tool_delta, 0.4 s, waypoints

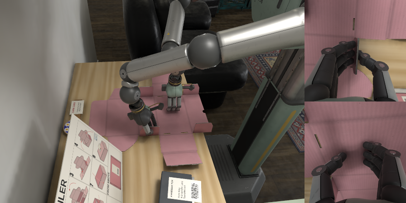R 123 832 794, 0 100 0, 11 0 -99, 37, tips 0 -29 144, 23 25 146, 0 26 146, -23 26 146. L 18 800 611, 35 94 3, 9 0 -100, 0, tips 0 9 144, 23 -7 146, 0 -7 146, -23 -8 146. Base. Camera 852, 2 72 70, 100 -3 0

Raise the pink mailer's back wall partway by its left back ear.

R502498513500500500502t500500501i500501501m500502501r500502501 L505501504500495499500t500486493i500506497m500508496r500508496 B500500500
